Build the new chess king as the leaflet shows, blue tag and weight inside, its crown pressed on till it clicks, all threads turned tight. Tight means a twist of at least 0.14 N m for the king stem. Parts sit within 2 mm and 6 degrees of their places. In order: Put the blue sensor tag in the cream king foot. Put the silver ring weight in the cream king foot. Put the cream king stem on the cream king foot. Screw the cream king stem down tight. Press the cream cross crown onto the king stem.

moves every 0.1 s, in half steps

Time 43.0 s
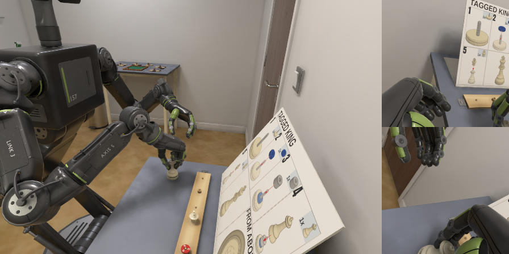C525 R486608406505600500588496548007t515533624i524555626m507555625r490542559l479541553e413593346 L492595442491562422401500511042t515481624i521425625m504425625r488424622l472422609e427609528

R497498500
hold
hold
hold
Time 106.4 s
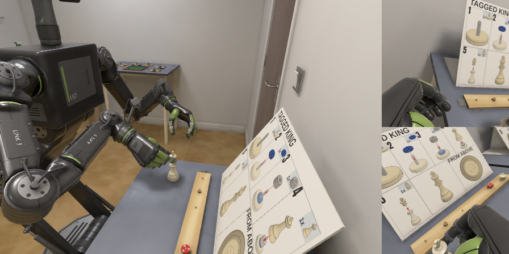C525 R486600403573560532540500408004t515534624i516561625m507545563r490542556l478541551e418583341 L492595442491562422401500511042t515481624i521425625m504425625r488424622l472422609e427609528

R497500500
R499504502e492510503
R499508502t502512496e488516505
R499510502e488518505
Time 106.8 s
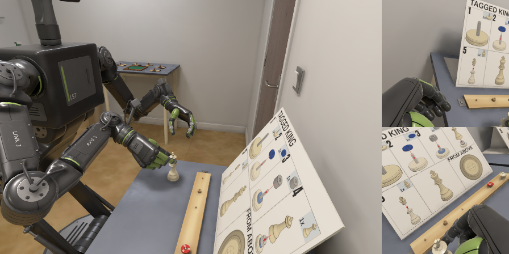C525 R486601404573560532540500408004t515534624i516561625m507545563r490542556l478541551e417585341 L492595442492562422401500511042t515481624i521425625m504425625r488424622l472422609e427608528

R497508500e490514502
hold
hold
hold
Rt501506498i501494498
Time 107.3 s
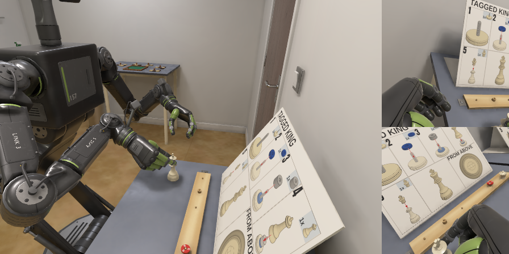C525 R486602404573560532540500408004t516534624i516561625m507545563r490542556l478541551e416586342 L492595442491562422401500511042t515481624i521425625m504425625r488424622l472422609e427609528

Rt499500500i500499500
Rt500498500i500502500
Rt500496500i500504500
Rt500493500i500507500m500500502r500499502l500499502
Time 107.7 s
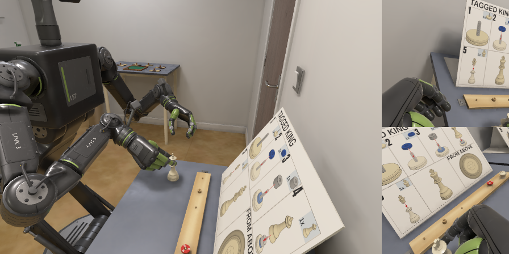C525 R486602403573560532540500408009t516531624i516565625m507545563r490542556l478541551e416586342 L492595442491562422401500511042t515481624i521425625m504425625r488424622l472422609e427609528

Ri500505500m500497504r500497503l500499504
Ri499502500m500500506r500499506l500499503
Rm500500506r500499504l501499505
R500492500m500500506
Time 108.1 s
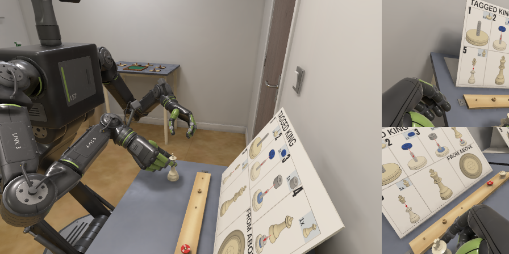C525 R486602403573560532540500408015t515526624i515568625m507544570r490540562l478540557e416586342 L492595442491562422401500511042t515481624i521425625m504425625r488424622l472422609e427609528

R500482500m500500502r500500502l501499504
R498474499t500503500i501497500m499500503r500500504
R497474500t500507499i501493499m500500501r500500502l501500500
R497480500t500502500i500497500m500500503r500500502l500500501
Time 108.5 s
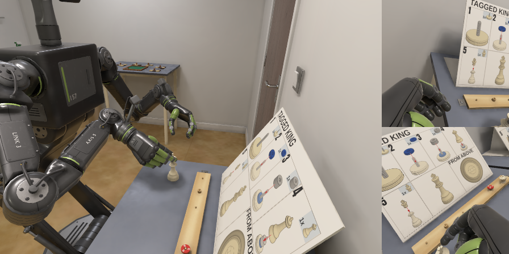C525 R486598403573560532540500408008t516530624i516564625m506543573r490540565l479539559e417585342 L492595442491562422401500511042t515481624i521425625m504425625r488424622l472422609e427609528

Rt500506499i500494499m500501500r500500499l500500499
Rt499500500i500499500m500500501r500500501l500500501
Rt500502500i500498500
Rt500501500i500498500r500500501l501500500
Rt500501501i500499501l501500500
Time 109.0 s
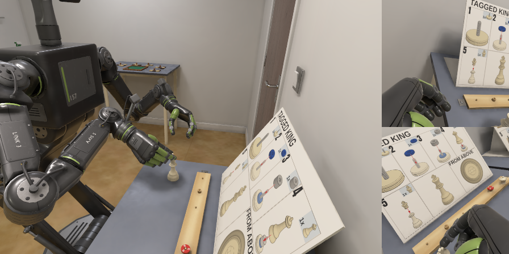C525 R486597403573560532540500408005t515532624i516561625m507543574r490540566l479539560e417585342 L492595442491562422401500511042t515481624i521425625m504425625r488424622l472422609e427609528

Rt500503499i500497499l500500499
Rt500508498i501491497m500500497r500500498l500500498
Rt500509497i501490497r500500497l500500497
Rt501507498i501493498m500500497r500500497
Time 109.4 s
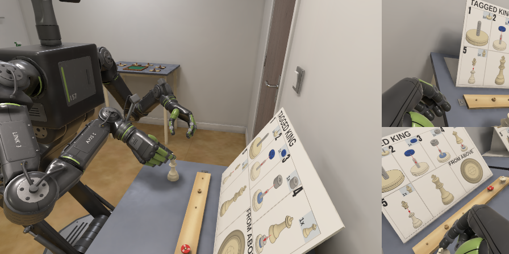C525 R486597403573560532540500408002t515534623i516558625m507543571r490540563l479539557e417585342 L492595442491562422401500511042t515481624i521425625m504425625r488424622l472422609e427609528

R500502500i501495499m500500497r500500497l501501497
R500506500t501505499i500496499m500500497r500500497
R497510500t500503499i500497499m500500497r500500497l500500498
R497512500t500502500i500498499r500501498l500501498
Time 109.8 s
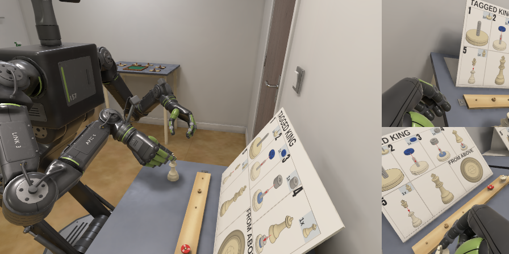C525 R486598403573560532540500408001t516535623i516559625m507543568r490540560l479540554e417586342 L492595442491562422401500511042t515481624i521425625m504425625r488424622l472422609e427609528

R497512500t499501500i500499500r500502500l500501500
R497514500t498500500m500500501l500500501
Rm500500502r499500502l500499502
R500512500i499500500m500500503r499500502l500499502
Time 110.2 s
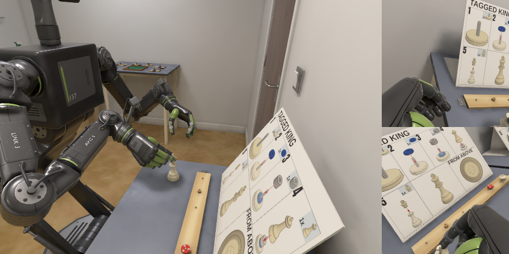C525 R486599403574559532540500408002t517534624i516559625m507543569r490541561l478540555e416586342 L492595442492562422401500511042t515481624i521425625m504425625r488424622l472422609e427609528

Rt498500500r500499502
R499512502m499500502r500500502l501500502
Ri500501500m500500501l500500501
R499504502t499500500i500501500m500500499r500500499l500500499
R499498502t500499500
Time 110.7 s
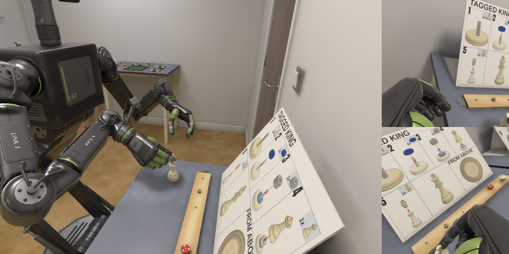C525 R486599403574560532540500408003t517533624i516559625m507543571r490541563l478540557e416586342 L492595442492562422401500511042t515481624i521425625m504425625r488424622l472422609e427609528

R493490499t500496500i499503500r500500499l500500499e504490495
R484480494t500494500i499506500
R473472485t499485500i499518500m500500502r500500502l500500502
R468470476i499515500
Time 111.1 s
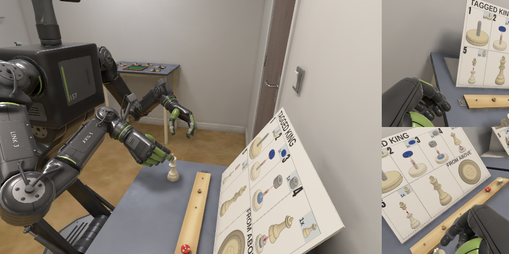C525 R483596402573560532540500408014t517526624i515568625m507543570r490541562l478539557e416584340 L492595442491562422401500511042t515481624i521425625m504425625r488424622l472422609e427608528

R476476454t499491500i500509500m500500502r500500502
R490482428t499497500m500500503r500500502l501500501e445456438
R497486414r500500502l501500501e431440430
R500486411l501500501e424434435
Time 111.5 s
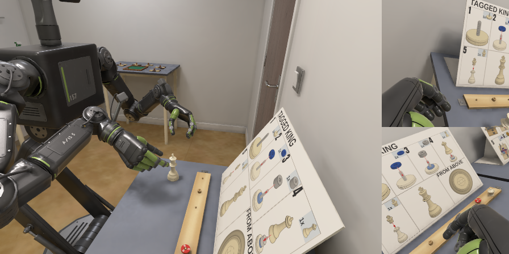C525 R480592388573561532540500408028t515517624i515576625m507543574r490540565l479539559e405575328 L492595442491562422401500511042t515481624i521425625m504425625r488424622l472422609e427609528

R500490429
R499492452l500500501
R498494477
hold
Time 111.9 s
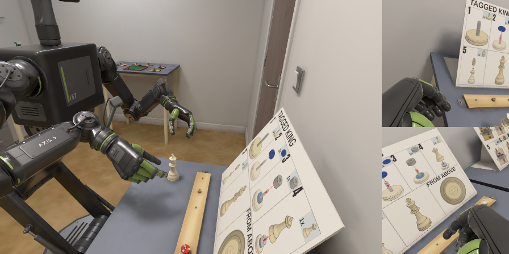C525 R480590376573560532540501408028t515517624i515577625m507543574r490541566l479539560e394567321 L492595442491562422401500511042t515481624i521425625m504425625r488424622l472422609e427609528

hold
hold
hold
hold
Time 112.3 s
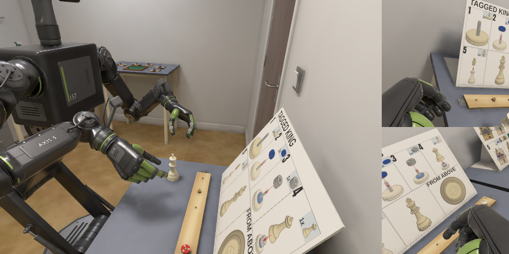C525 R480590376573560532540500408028t515517624i515577625m507543574r490541566l479539560e394567321 L492595442491562422401500511042t515481624i521425625m504425625r488424622l472422609e427609528

hold
hold
hold
hold
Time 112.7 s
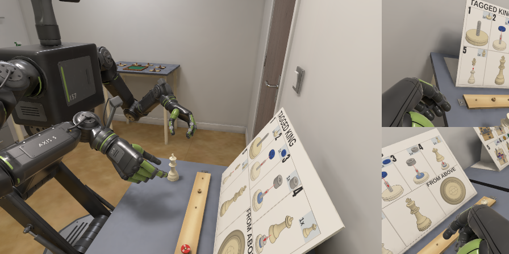C525 R480590376573560532540500408028t515517624i515577625m507543574r490541566l479539560e394567321 L492595442491562422401500511042t515481624i521425625m504425625r488424622l472422609e427609528

done
